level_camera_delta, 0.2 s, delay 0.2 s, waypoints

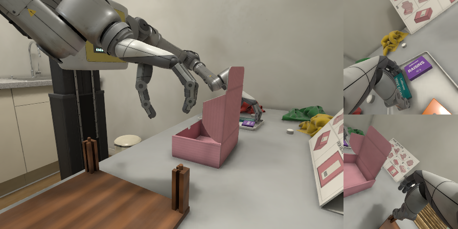R -6 84 394, 20 98 -3, 97 -21 -10, 55, tips 13 15 134, 25 87 135, 7 86 135, -12 88 132. L 374 257 953, 0 100 0, -89 0 46, 78, tips 11 -4 134, 24 -98 136, 6 -98 135, -11 -98 131. Base. Camera 1037, 0 24 97, 100 -1 0

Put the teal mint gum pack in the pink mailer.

R501501500500500500501t500500500m500500500r500500500 L500500500500498500482t500484500i500509500m500506499r500503500 B501500500
